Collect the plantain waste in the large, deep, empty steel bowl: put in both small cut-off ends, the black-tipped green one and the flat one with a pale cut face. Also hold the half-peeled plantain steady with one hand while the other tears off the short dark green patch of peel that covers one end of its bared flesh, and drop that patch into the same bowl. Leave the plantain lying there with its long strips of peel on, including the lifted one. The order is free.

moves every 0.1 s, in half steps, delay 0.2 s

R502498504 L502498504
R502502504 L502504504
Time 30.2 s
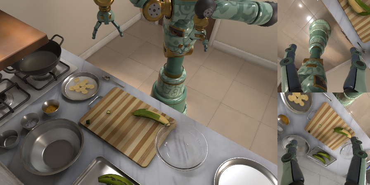C550 R474611413500600500599500517083t500451596i500549597e466572476 L554628414500600500401500483083t500550596i500451597e615595428

R502514502e504512496 L502514502e498524496
R502528502e508526496 L502528502e498544494
R502540502e506536496 L502542502e498554492
R502550502e502538498 L502550502e500556492
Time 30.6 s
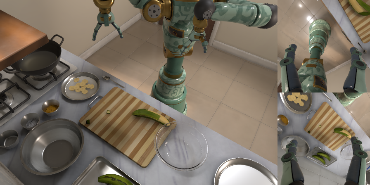C550 R474615413500600501599500517083t500450596i500549597e467575476 L554631414500600500401500483083t500550596i500451597e615600427

R502550504e502538496 L502550502e500554492
R502542504e504538496 L502544504e500550494
R502538504e504538496 L502538504e498546494
R502536502e504538496 L502536502e498546494
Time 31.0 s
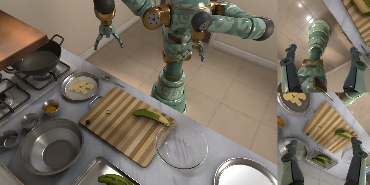C550 R474626413500600501599500517083t500450596i500549597e467583476 L554642414500600500401500483083t500550596i500451597e615612425

R502538502e504538496 L502538502e498546494
R502538504e504538496 L502540504e498546494
R502538504e504538496 L502538504e498546494
R502538504e504538496 L502538504e498546494
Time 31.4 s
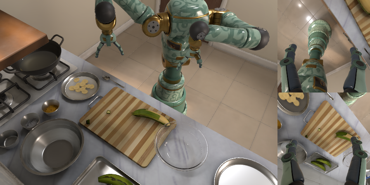C550 R474634413500600500599500517083t500450596i500549597e468592476 L554651414500600500401500483083t500550596i500451597e615622424

R502532504e506536498 L502532504e498544494
R502518504e508528498 L502518504e496534496
hold
hold
